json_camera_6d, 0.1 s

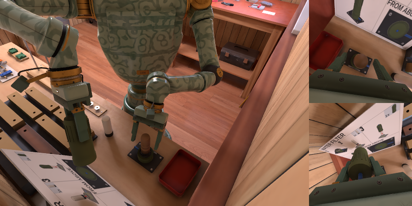R -183 69 457, 8 94 32, -65 -20 73, 54. L -34 139 679, -22 94 25, -93 -28 25, 79. Base. Camera 1531, 3 -70 -71
{"right": {"position": [-0.183, 0.069, 0.457], "rotation": [-0.753, 0.268, -0.601, -0.653, -0.196, 0.731], "gripper": 0.054}, "left": {"position": [-0.034, 0.139, 0.679], "rotation": [-0.306, 0.172, -0.936, -0.926, -0.283, 0.251], "gripper": 0.079}, "base": [0.000, 0.000, 0.000]}

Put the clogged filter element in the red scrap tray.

{"right": {"position": [-0.183, 0.068, 0.457], "rotation": [-0.753, 0.268, -0.601, -0.653, -0.195, 0.732], "gripper": 0.043}, "left": {"position": [-0.037, 0.153, 0.683], "rotation": [-0.305, 0.167, -0.938, -0.926, -0.282, 0.251], "gripper": 0.079}, "base": [0.000, 0.000, 0.000]}
